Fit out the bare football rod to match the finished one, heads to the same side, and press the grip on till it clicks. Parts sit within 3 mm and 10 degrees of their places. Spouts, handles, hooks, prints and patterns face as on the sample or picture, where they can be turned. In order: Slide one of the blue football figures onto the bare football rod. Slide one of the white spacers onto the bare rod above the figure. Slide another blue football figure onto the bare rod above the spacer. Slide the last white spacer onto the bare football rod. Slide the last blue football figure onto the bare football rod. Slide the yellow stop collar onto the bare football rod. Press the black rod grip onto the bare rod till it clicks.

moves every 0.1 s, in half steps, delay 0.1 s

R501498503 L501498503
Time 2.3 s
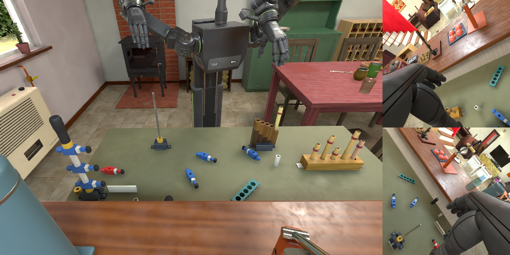C535 R458546452500600500533500405081t513490603i518589604m503590605r489590602l476588586e429528540 L570556426500600500467500595081t513510603i518411604m503410605r489410602l476412586e614509506

hold
Li501500500r500509501l500502501
Lm501500500r500536496l502520506
Li502500500m502500500r502554473l505545497
Lr502544457l506552473
Lr502521462l504533460
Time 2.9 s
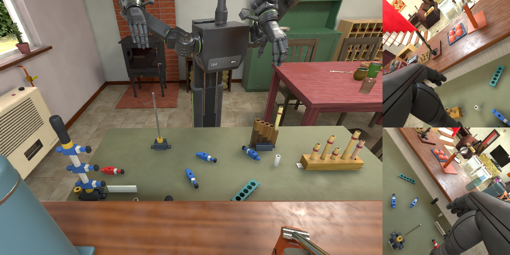C535 R458545452500600500533500406081t513490603i518589604m503590605r489590602l476588586e429528540 L570556426500600500467500595081t513510603i519411604m505410605r490457588l479446589e614509506

hold
Ll500500488
Lr500500498l501500498
Lr500499496l500500498
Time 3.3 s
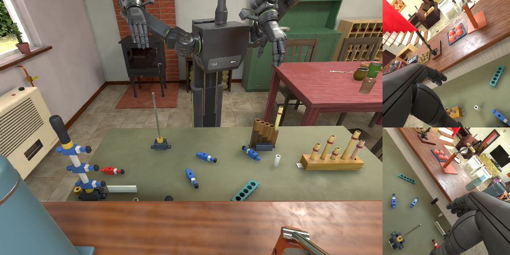C535 R458545452500600500533500405081t513490603i518589604m503590605r489590602l476588586e429528540 L570556426500600500467500595081t513511603i520411604m505410605r491467559l482468553e614509506

Ri501500500r500491501l500498501 Lr500500498
Rm501500500r500464495l502480506 Lr500500498
Ri502500500m502500500r502446473l505455497 Lr500499499
Rr502456456l506448473 Lr500499499
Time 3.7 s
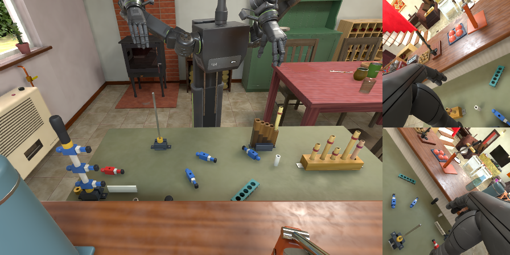C535 R458545452500600500533500405081t513490603i519589604m504590605r489553596l478566591e429528540 L570556426500600500467500595081t513511603i520411604m505410605r492467556l482467551e614509506

Rl503467461
Rl502489470
Rl500500486
Ri500499500r500501495l501501495 Li500501500
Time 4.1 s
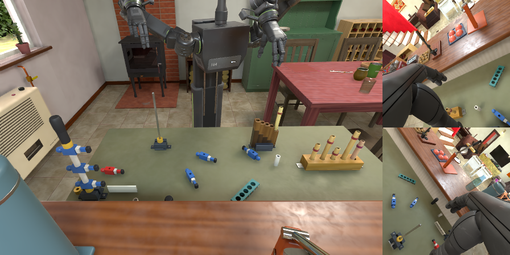C535 R458545452500600500533500405081t513489603i520589604m505590605r491533560l482532554e429528540 L570556426500600500467500595081t513511603i520411604m505410605r492466556l482467550e614509506

R509512499501504498500t500506501i500491501m500494500r500501496 Lt500494501i500509501m500506500
R518532492502510494500t500511501i500486501m500488500 Lt500489501i500514501m500512500
R530558484502518490500t500511501i500486501m500488500e494508489 Lt500489501i500514501m500512500
R543580474503526486500t500512500i500488500m500488500e488510480 Lt500488500i500512500m500512500
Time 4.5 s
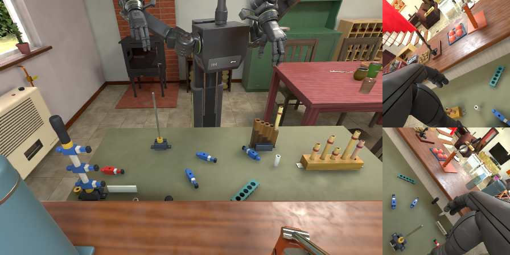C535 R461551451503600501528500404066t513499605i520576606m505579605r491534556l482533550e429528540 L570556426500600500467500595066t513501605i520424606m505421605r492466556l482467550e614509506

R552594467502530484500t500512500i500496500m500488500 Lt500488500i500504500m500511500
R558602463503532482500t500505500i500497500m500495500 Lt500495500i500503500m500505500
R561604460501534481500t500506500i500497500m500495500 Li500500499
R563604460499534480500t500505500m500498500l500500499 Lt500491499i500506499m500503499r500500499l500500499
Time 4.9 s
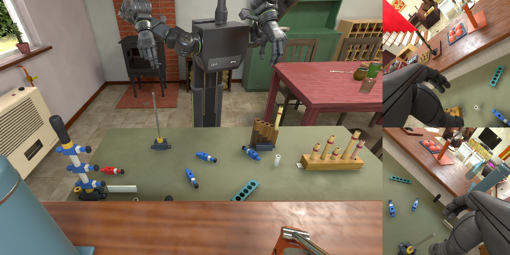C535 R470568444513599502509501400049t513508605i520569606m505570605r491534556l482533550e428526534 L570556426500600500467500595050t513492605i520430605m505429605r492466556l482467550e614509506

R563604460497534480500t501517498i500492499m500492498r500500498l500500498 Lt500498500i500502500m500503500r501500500
R563604460497534480500t500502500i500499500m500498500r501500500l500499500 Lt500491499i500505500m500506499r500500499
R564606463497534480500t500497500r500500501l500500501 Lt500502500i500499500m500500501r500500501
R564608463495534479500m500503501r500500501l500500501e480548378 Lm500499500
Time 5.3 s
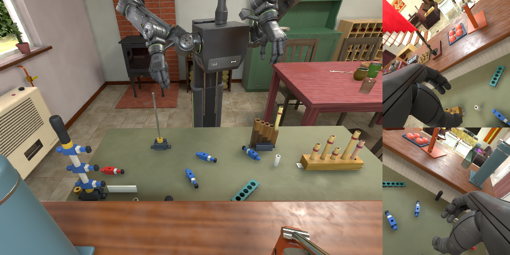C535 R481587436525597498488501401038t513515604i520566605m505566605r492533555l482533550e431520519 L570556426500600500467500595039t513486604i520434605m505434605r492466555l482467550e614509506

R562608462494534478500
R560606462492536477500
R557608465491536479500
R554610468490536481500
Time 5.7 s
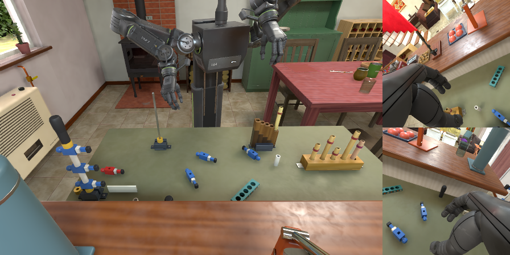C535 R492606429536593489468501405043t513512604i520567606m505567605r492533556l482533550e425542497 L570556426500600500467500595045t513489604i520432605m505432605r492466556l482467550e614509506

R550614471491534484500
R547616474493528486500
R544618476493520491500
R540620479
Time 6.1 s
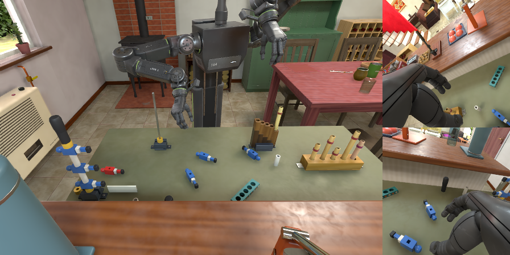C535 R501626423541589479453501412043t513512604i520567606m505567605r492533556l482533550e427579488 L570556426500600500467500595045t513489604i520432605m505432605r492466556l482467550e614509506

R533612483
R527596487
R518568492
hold
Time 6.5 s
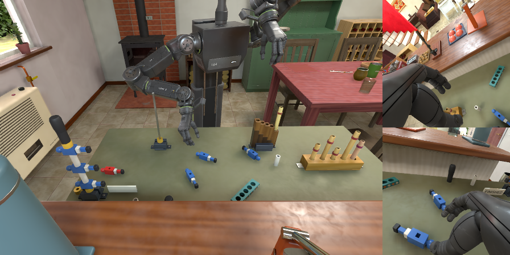C535 R506643420541588477451500413043t513512604i520567606m505567605r492533556l482533550e433597488 L570556426500600500467500595045t513489604i520432605m505432605r492466556l482467550e614509506

R502512501
hold
hold
hold
hold
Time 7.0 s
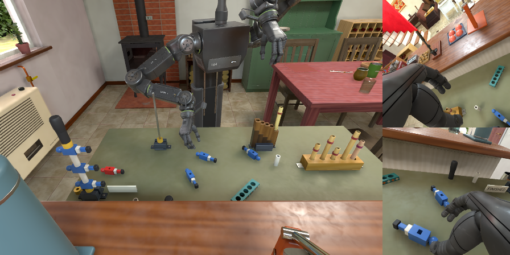C535 R506645420541588477451500413043t513512604i520567606m505567605r492533556l482533550e434599489 L570556426500600500467500595045t513489604i520432605m505432605r492466556l482467550e614509506

L502500505
R503496503 L504498506
hold
hold
R501498503
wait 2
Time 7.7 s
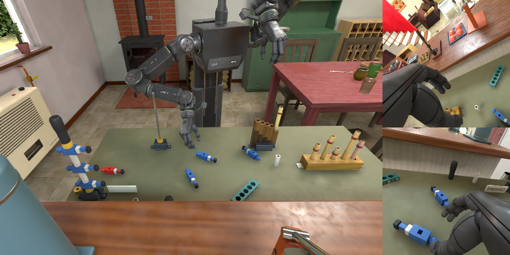C535 R506645420541588477451500413043t513512604i520567606m505567605r492533556l482533550e434599489 L571556426500600500467500595045t513489604i520432605m505432605r492466556l482467550e614508506

R512510496
R524522488
R533538483
R535546482e541546488
R532546485
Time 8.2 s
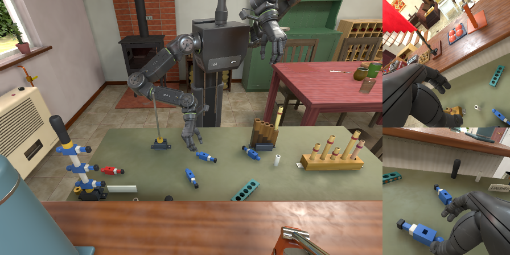C535 R510650418541588477451500413043t513512604i520567606m505567605r492533556l482533550e439606487 L571556427500600500467500595045t513489604i520432605m505432605r492466556l482467550e614508506

R526542489t500503500i500497500m500497500
R518532492t500506500i500495500m500495500
R512524496i500495500m500495500
R507514498t500504500i500494500m500495500
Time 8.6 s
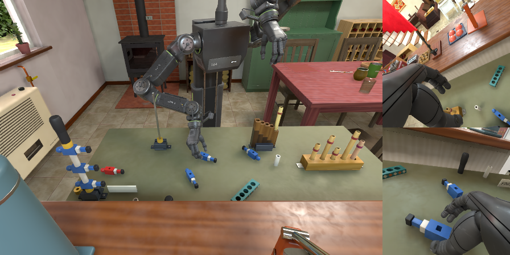C535 R514657415541588477451500413036t513515604i520564606m505564605r492533556l482533550e444611487 L571556427500600500467500595045t513489604i520432605m505432605r492466556l482467550e614508506

Rt500504500i500494500m500495500
Rt500504500i500494500m500495500
R501498503t500504500i500494500m500495500
Rt500504500i500494500m500495500
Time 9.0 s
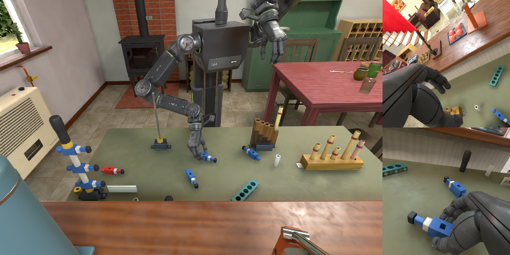C535 R515658415541588477451500413025t513520604i520557606m505558605r492533556l482533550e445611487 L571556427500600500467500595045t513489604i520432605m505432605r492466556l482467550e614508506

Rt500504500i500494500m500495500
Rt500504500i500494500m500495500
Rt500499500i500499499m500495500
Rt500504499i500496499m500498499
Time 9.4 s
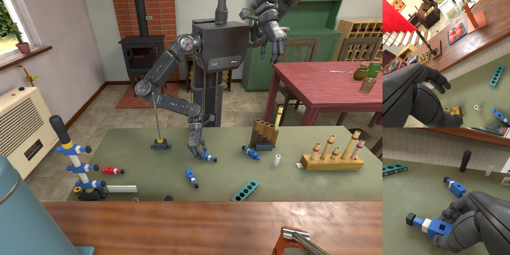C535 R515658415541588477451500413019t513522605i520552606m505553606r492533556l482533550e445611487 L571556427500600500467500595045t513489604i520432605m505432605r492466556l482467550e614508506

Rt501512497i499494498m500497498r500500498l500500499
Rt501520494i498491497m500495497l501500498
R501494503t502520494i498490497m500493497r500500497
R499474502500498500500i498489496m499492496l501500498
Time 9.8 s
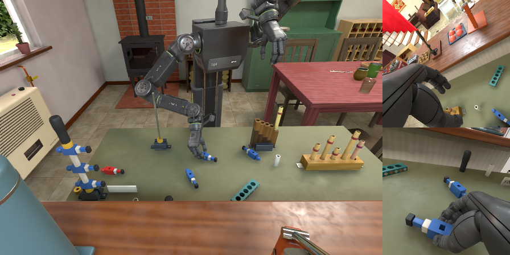C535 R515658415541588477451500413017t513523604i520551606m505552605r492533554l482533549e445611487 L571556426500600500467500595045t513489604i520432605m505432605r492466556l482467550e614508506

R497450503500494500500r500500498l501500498
R492420503500490500500r500500498
R485396505500486500500m500492497r500500498l500500498e459434484
R476382507500484500500e449416486
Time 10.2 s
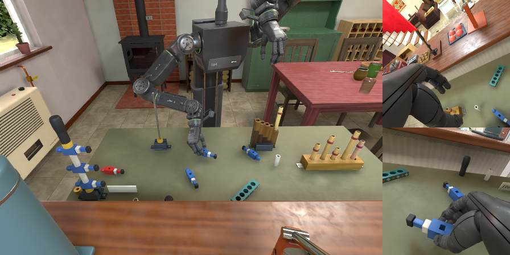C535 R514651415542588478454500411016t512523604i520551606m505552605r492533552l483533547e442608486 L571556426500600500467500595045t513489604i520432605m505432605r492466556l482467550e614508506

R468378511500484500500r500500498l500500498e445402493
R460378514500484500500e443390503
R455380515500482500500e444372512
R448382518500482500500t503519494r500501498l500501499
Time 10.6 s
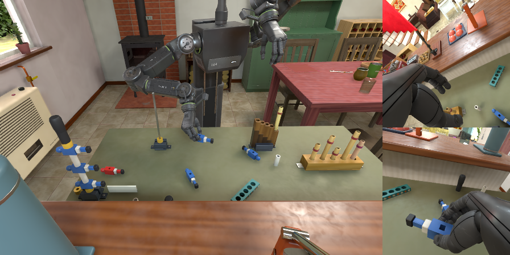C535 R509631416544588482462500407016t512523604i520551606m505552605r492533550l482533545e433591484 L571556426500600500467500595045t513489604i520432605m505432605r492466556l482467550e614508506

R443384518500482500500
R436388520500484500500
R431392522500484500500
R426396524500482500500e511298591
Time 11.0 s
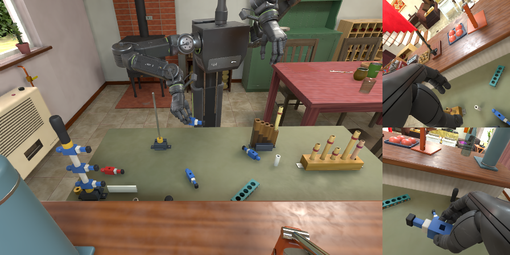C535 R497609420545588487473500404016t513523604i520551606m505552605r492534548l482534544e423551494 L571556426500600500467500595045t513489604i520432605m505432605r492466556l482467550e614508506

R421398527503482499500e531322601 L502498505
R414402526501484498500t502519494m500493497r499501499l500501499e541354602
R407404523498486499500e524416602
R402410524496486500500
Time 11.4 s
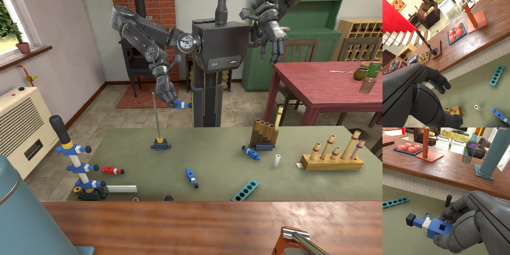C535 R483592425546589494484501401016t513523604i520551606m505552605r492535548l482535543e429525512 L571556427500600500467500595045t513489604i520432605m505432605r492466556l482467550e614508506

R399418527498484499500
R397432532501482498500r500501500
R400444536501482498500
R419466535500484500500
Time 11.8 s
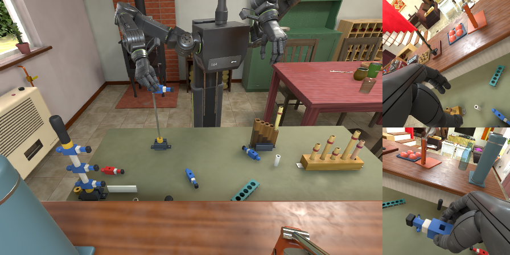C535 R465579429547588496492500400016t513523604i520551606m506552605r491535547l482535543e424534527 L570556427500600500467500595045t513489604i520432605m505432605r492466556l482467550e614508506

R445486530500488500500
R471498519500492500500
R489500511
hold
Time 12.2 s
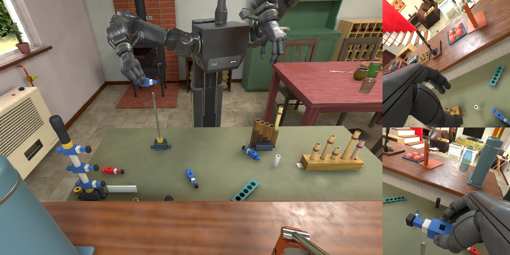C535 R456576433547588499499500400016t513523604i520551606m506552605r491536547l482535543e422538531 L571556427500600500467500595045t513489604i520432605m505432605r492466556l482467550e615509506

hold
hold
R511498504500502500500
R521500506501502498500
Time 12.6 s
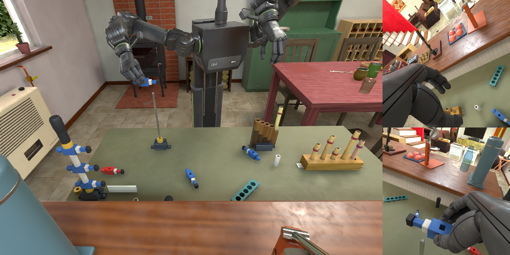C535 R456576434547588500499500400016t513523604i520551606m506552605r491536547l482535543e422538531 L571556427500600500467500595045t513489604i520432605m505432605r492466556l482467550e615508506

R531508508501504496500
R535516510502504494500
R529524509500506494500
R520528508
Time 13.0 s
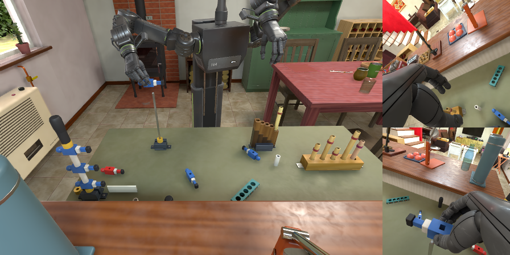C535 R461578434549587499497501400016t513523604i520551606m506552605r491536547l482535543e423537531 L571556427500600500467500595045t513489604i520432605m505432605r492466556l482467550e615508506

R513528505501502496500
R507524505
R503518503
R503516503
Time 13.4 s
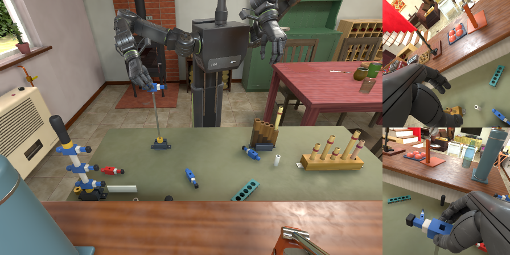C535 R463583435551586499496502400016t513523604i520551606m506552605r491536547l482535543e423537531 L571556427500600500467500595045t513489604i520432605m505432605r492466556l482467550e614508506

R501514503
R501514503
R501514503
R501512503
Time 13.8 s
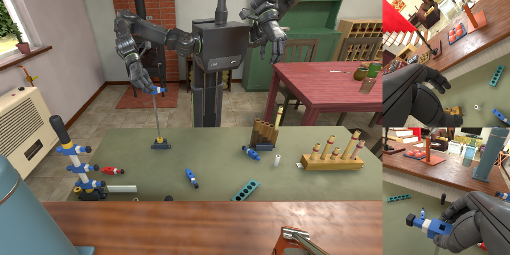C535 R463586435551586499496502400016t513523604i520551606m506552605r491536547l482535543e422537530 L571556427500600500467500595045t513489604i520432605m505432605r492466556l482467550e615508506

R501508503t503520494
hold
hold
hold
R501516503
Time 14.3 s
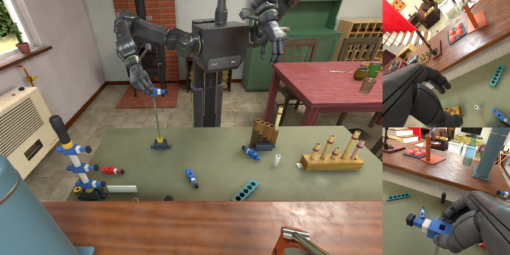C535 R463588435551586499496502400016t513523605i520551606m506552605r491536547l482535543e422538530 L571556427500600500467500595045t513489604i520432605m505432605r492466556l482467550e615508506

R501538503
R501564503
R501582503
R501596503
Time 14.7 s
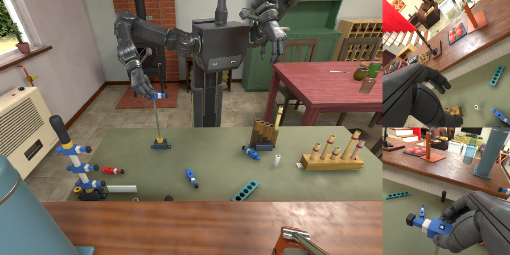C535 R463593435551586499496502400016t513523605i520551606m506552605r491536547l482535543e422539529 L571556427500600500467500595045t513489604i520432605m505432605r492466556l482467550e614508506

R501602503
R501606503
R500606504
R499606504
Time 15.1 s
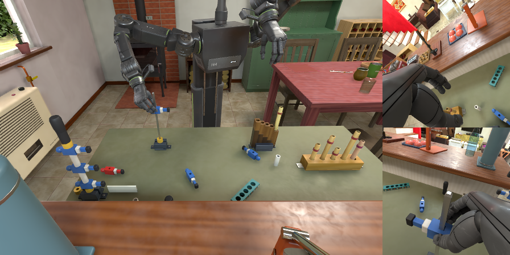C535 R463614435552586499496502400016t513523605i520551606m506552605r491536547l482535543e420544521 L571556427500600500467500595045t513489604i520432605m505432605r492466556l482467550e614508506

R499604504
R501600503
R501594503
R499580502
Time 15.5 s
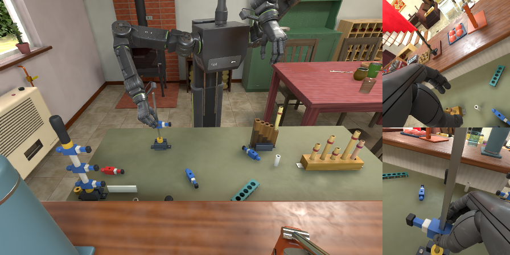C535 R463632435552586499496502400016t513523605i520551606m506552605r491536547l482535543e419551513 L571556427500600500467500595045t513489604i520432605m505432605r492466556l482467550e615508506

R499562504
R500540504
R501524503t502515496i499492498m499495499
R501514503t501505499i500497499m500498499
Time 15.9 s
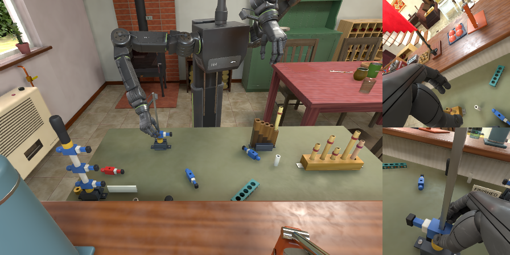C535 R463643435551586499496502400016t513523605i520551606m506552605r491536547l482535543e418557510 L571556427500600500467500595045t513489604i520432605m505432605r492466556l482467550e615508506

R499510502t500499500i500501500m500501500
Rt500499500
Rt500498500i499502500m500502500
Rt500498500i500502500m500502500
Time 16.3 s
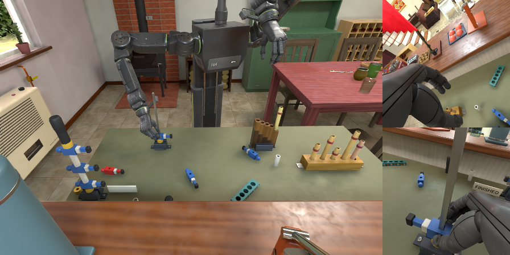C535 R463645435551586499496502400020t514521605i520553606m506553605r491536547l482535543e418558510 L571556427500600500467500595045t513489604i520432605m505432605r492466556l482467550e615508506

Rt500495500i500507500m500506500r500500501l500500501
Rt499494500i500510500m500508500r500499504l500499503
Rt499497500m500507500r500499503
Ri500504499r500499506l501498504
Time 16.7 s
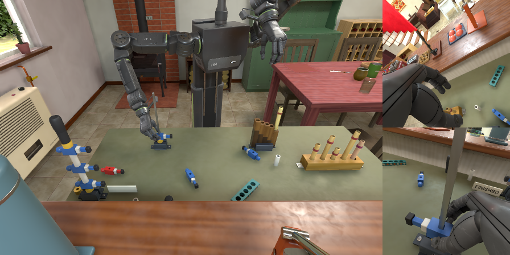C535 R463645435551586499496502400032t513516605i520561606m506560605r491535550l482534545e418558510 L571556427500600500467500595045t513489604i520432605m505432605r492466556l482467550e615508506

Rr500499504l500500503
Rr500499504
R494488500t500498500i500502500m500502500r500500502l500500501
R480468496500496500500l501499502
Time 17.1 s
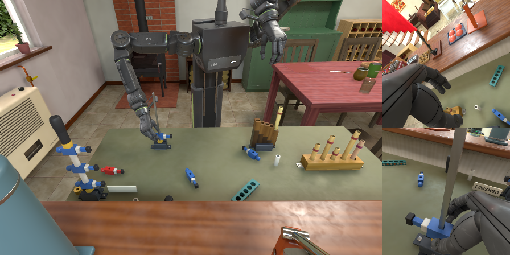C535 R463645435551586499496502400035t513516605i520563605m506562605r492534555l481534548e418558510 L571556427500600500467500595045t513489604i520432605m505432605r492466556l482467550e615508506

R469442486498492499500
R468418468499486497500
R475404449499484497500
R491398432499482497500
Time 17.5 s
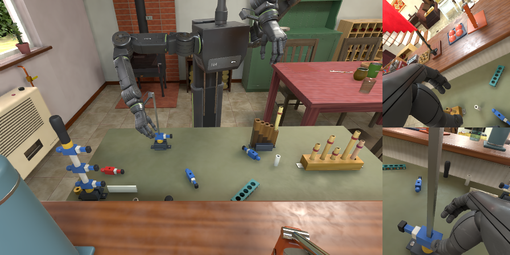C535 R458635431552586502501501400038t513514605i520564605m506564605r492534555l482533550e418561516 L571556427500600500467500595045t513489604i520432605m505432605r492466556l482467550e615508506

R509400422499482497500
R527404416499484497500
R542412416501484498500
R555418416499484497500
